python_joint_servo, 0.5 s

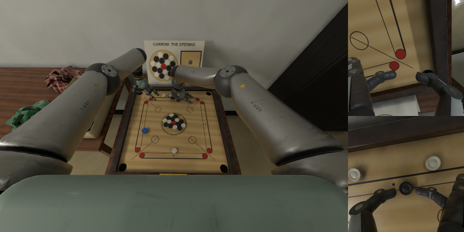R joints 84 -5 -124 44 -53 5 -117, 705 -29 14, 27 -2 -96, -9 -100 -1, 37, tips 0 -28 129, 23 103 129, 0 27 131, -23 100 131. L joints 86 2 -135 23 -63 38 12, 715 218 61, 1 1 -100, 35 94 1, 37, tips 0 28 129, 23 -99 133, 0 -27 131, -23 -101 130. Torso joints 719. Base. Head 0 57. Camera 127 1 682, 54 0 -84, 0 -100 0
right.servo_j([1.469, -0.083, -2.164, 0.773, -0.928, 0.082, -2.046])
right.gripper.move(0.037)
right.move_thumb(0.000, -0.028, 0.129)
right.move_index(0.023, 0.103, 0.129)
right.move_middle(0.000, 0.027, 0.131)
right.move_ring(-0.023, 0.100, 0.131)
left.servo_j([1.494, 0.029, -2.356, 0.401, -1.108, 0.656, 0.210])
left.gripper.move(0.037)
left.move_thumb(0.000, 0.028, 0.129)
left.move_index(0.023, -0.099, 0.133)
left.move_middle(0.000, -0.027, 0.131)
left.move_ring(-0.023, -0.101, 0.130)
torso.move(0.719)
base.move(0.000, 0.000, 0.000)
head.move(0.000, 0.995)

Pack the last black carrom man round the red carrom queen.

right.servo_j([1.439, -0.100, -2.179, 0.726, -0.910, 0.091, -2.058])
right.gripper.move(0.023)
right.move_thumb(0.000, -0.021, 0.129)
right.move_index(0.023, 0.102, 0.129)
right.move_middle(0.000, 0.020, 0.131)
right.move_ring(-0.023, 0.103, 0.129)
left.servo_j([1.493, 0.026, -2.364, 0.396, -1.104, 0.664, 0.213])
left.move_index(0.023, -0.103, 0.128)
left.move_ring(-0.023, -0.103, 0.129)
